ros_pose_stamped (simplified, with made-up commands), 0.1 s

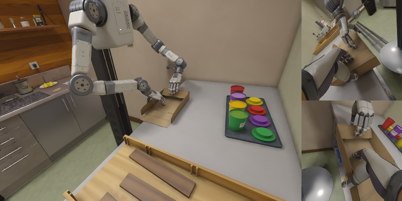R 277 -44 25, -21 14 -97, 79 61 -8, 96, tips 15 -8 123, 21 105 124, 4 107 125, -12 107 121, -28 104 102. L 378 106 55, -3 -12 -99, 21 97 -12, 47, tips 15 -17 124, 21 -78 126, 4 -79 125, -12 -77 122, -28 -80 109. Base. Camera 609 -816 512, -37 80 -48, 93 36 -13
right_pose: {position: {x: 0.2772, y: -0.0440, z: 0.0249}, orientation: {x: -0.442, y: -0.888, z: -0.016, w: 0.127}}
right_gripper: {position: 0.0960}
right_thumb: {thumb_x: 0.0155, thumb_y: -0.0084, thumb_z: 0.1233}
right_index: {index_x: 0.0208, index_y: 0.1050, index_z: 0.1244}
right_middle: {middle_x: 0.0040, middle_y: 0.1066, middle_z: 0.1249}
right_ring: {ring_x: -0.0124, ring_y: 0.1070, ring_z: 0.1214}
right_little: {little_x: -0.0282, little_y: 0.1043, little_z: 0.1020}
left_pose: {position: {x: 0.3783, y: 0.1063, z: 0.0549}, orientation: {x: -0.105, y: -0.992, z: 0.062, w: 0.006}}
left_gripper: {position: 0.0465}
left_thumb: {thumb_x: 0.0154, thumb_y: -0.0169, thumb_z: 0.1243}
left_index: {index_x: 0.0208, index_y: -0.0779, index_z: 0.1259}
left_middle: {middle_x: 0.0036, middle_y: -0.0789, middle_z: 0.1250}
left_ring: {ring_x: -0.0125, ring_y: -0.0775, ring_z: 0.1220}
left_little: {little_x: -0.0278, little_y: -0.0800, little_z: 0.1091}
base: {forward: 0.0000, left: 0.0000, turn_left: 0.000}

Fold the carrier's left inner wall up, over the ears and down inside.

right_pose: {position: {x: 0.2730, y: -0.0509, z: 0.0099}, orientation: {x: -0.446, y: -0.883, z: 0.018, w: 0.145}}
right_gripper: {position: 0.0958}
right_thumb: {thumb_x: 0.0150, thumb_y: -0.0074, thumb_z: 0.1236}
right_index: {index_x: 0.0207, index_y: 0.1053, index_z: 0.1244}
right_middle: {middle_x: -0.0010, middle_y: 0.0996, middle_z: 0.1282}
right_ring: {ring_x: -0.0123, ring_y: 0.1066, ring_z: 0.1214}
right_little: {little_x: -0.0282, little_y: 0.1044, little_z: 0.1019}
left_pose: {position: {x: 0.3804, y: 0.1075, z: 0.0511}, orientation: {x: -0.102, y: -0.993, z: 0.054, w: 0.006}}
left_gripper: {position: 0.0454}
left_thumb: {thumb_x: 0.0152, thumb_y: -0.0167, thumb_z: 0.1243}
left_index: {index_x: 0.0216, index_y: -0.0775, index_z: 0.1256}
left_middle: {middle_x: 0.0046, middle_y: -0.0764, middle_z: 0.1250}
left_ring: {ring_x: -0.0125, ring_y: -0.0773, ring_z: 0.1220}
left_little: {little_x: -0.0277, little_y: -0.0799, little_z: 0.1091}
base: {forward: 0.0000, left: -0.0001, turn_left: 0.000}
